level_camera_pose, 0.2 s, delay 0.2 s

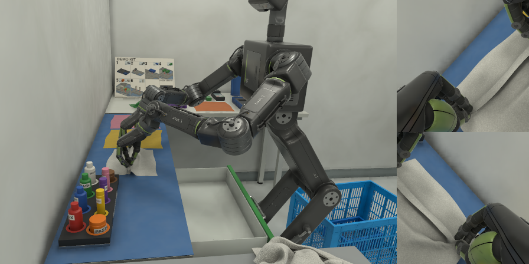R -249 481 1240, 3 100 1, -92 3 -40, 0, tips 15 46 121, 22 57 125, 4 59 123, -12 55 121, -28 58 109. L -221 479 1060, 1 100 -1, 100 -1 -7, 0, tips 13 -44 123, 22 -52 126, 4 -54 125, -12 -51 122, -28 -53 109. Base. Camera 1321, 2 32 95, 100 -5 0
R438620560503600501408503460000t500500500i500500500m500500500r500500500l500500500 L445620515501600499600499493000t500500500i500500500m500500500r500500500l500500500 B500500500

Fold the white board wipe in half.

R438620560503600501408503460050t500467503i499523501m500521502r500525500l500525500 L445620515501600499600499493051t501532500i499473500m500476500r500473500l500474501
